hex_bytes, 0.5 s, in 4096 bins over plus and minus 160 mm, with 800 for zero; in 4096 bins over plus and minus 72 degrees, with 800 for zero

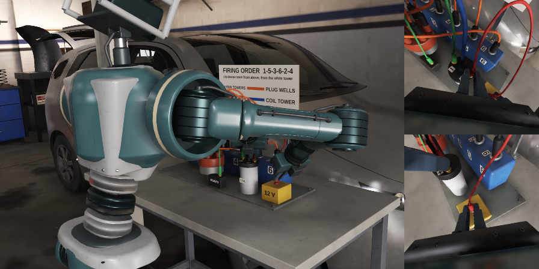R 225 420 1220, -28 71 65, 92 -1 40, 10. L 157 361 1281, 22 71 67, 95 1 -31, 10. Base. Camera 1330, -1 22 98, 100 5 0

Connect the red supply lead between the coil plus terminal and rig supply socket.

7CC7FF833800800800FF87D47FE829800800800FF2800800800
